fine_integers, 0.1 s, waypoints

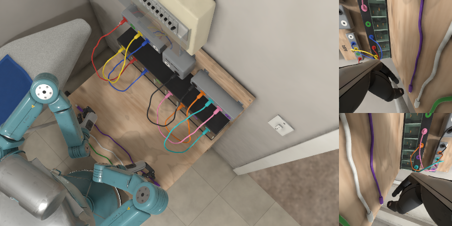R 424 -213 51, 4 -78 -62, 100 2 4, 7, tips 15 31 124, 15 63 126, 7 43 74. L 413 206 53, 1 79 -61, -100 -3 -4, 7, tips 15 -31 124, 16 -62 125, 7 -44 74. Base. Camera 439 -313 1486, 17 17 -97, 71 -70 0
42390,-21319,5118,16691,16703,-7645,665,1533,3118,12443,1516,6254,12592,659,4311,7426,41262,20650,5298,-17082,16252,7925,698,1519,-3097,12408,1551,-6205,12505,656,-4386,7443,0,0,0

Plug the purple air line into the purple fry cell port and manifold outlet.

42511,-21123,5168,16669,16695,-7677,684,1551,3177,12486,1492,6241,12589,652,4306,7430,41427,20918,5161,-17103,16275,7920,658,1460,-3144,12462,1513,-6258,12503,653,-4378,7444,22,71,4
